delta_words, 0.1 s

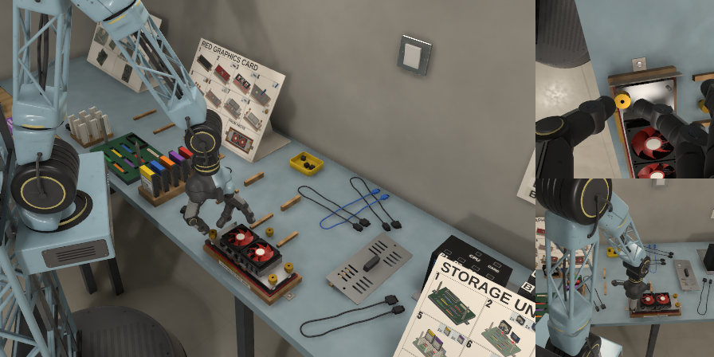R -137 891 972, 1 100 1, 85 -1 52, 20, tips 0 -23 176, 30 96 176, 0 20 178, -30 95 176. Base. Camera 983, 0 61 79, 100 0 0

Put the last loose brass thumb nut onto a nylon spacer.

R right 29 up 10 away 29 cw 6 open 11t500494500i500515491m500506500r500515492 B500500500
